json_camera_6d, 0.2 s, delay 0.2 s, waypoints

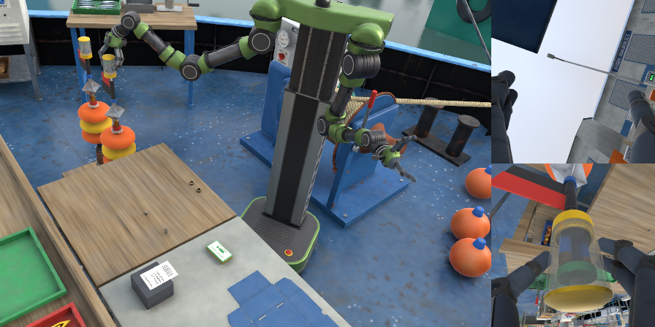R -647 -467 2004, -27 93 25, 90 34 -27, 49, tips 0 -32 144, 12 35 146, -12 34 146. L 596 -18 1521, 30 5 -95, 10 99 9, 126, tips 0 75 145, 12 -74 147, -12 -74 147. Base. Camera 2178, 10 -77 -63
{"right": {"position": [-0.647, -0.467, 2.004], "rotation": [0.337, -0.155, 0.929, 0.901, 0.338, -0.271], "gripper": 0.049, "thumb": [0.000, -0.032, 0.144], "index": [0.012, 0.035, 0.146], "middle": [-0.012, 0.034, 0.146]}, "left": {"position": [0.596, -0.018, 1.521], "rotation": [-0.948, 0.120, -0.295, 0.099, 0.991, 0.086], "gripper": 0.126, "thumb": [0.000, 0.075, 0.145], "index": [0.012, -0.074, 0.147], "middle": [-0.012, -0.074, 0.147]}, "base": [0.000, 0.000, 0.000]}

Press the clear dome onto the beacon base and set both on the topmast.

{"right": {"position": [-0.648, -0.463, 2.015], "rotation": [0.339, -0.158, 0.927, 0.905, 0.323, -0.276], "gripper": 0.035, "thumb": [0.000, -0.003, 0.134], "index": [0.012, 0.010, 0.140], "middle": [-0.012, 0.009, 0.140]}, "left": {"position": [0.596, -0.018, 1.521], "rotation": [-0.949, 0.116, -0.292, 0.092, 0.991, 0.094], "gripper": 0.126, "thumb": [0.000, 0.075, 0.145], "index": [0.012, -0.074, 0.147], "middle": [-0.012, -0.074, 0.147]}, "base": [0.000, 0.000, 0.001]}
